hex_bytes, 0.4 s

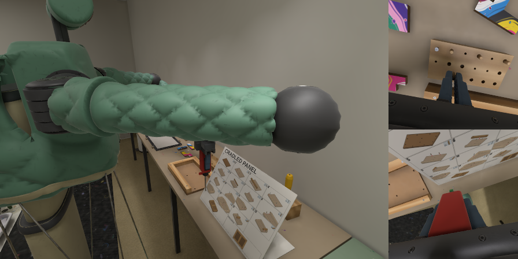R 34 467 794, -1 100 0, 33 0 -94, 42. L 73 639 1234, 0 100 0, 45 0 -89, 6. Base. Camera 1515, -1 36 93, 100 3 0

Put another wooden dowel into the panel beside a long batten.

7FF806801800800800B604E5B5B7F5800800800FFF800800800
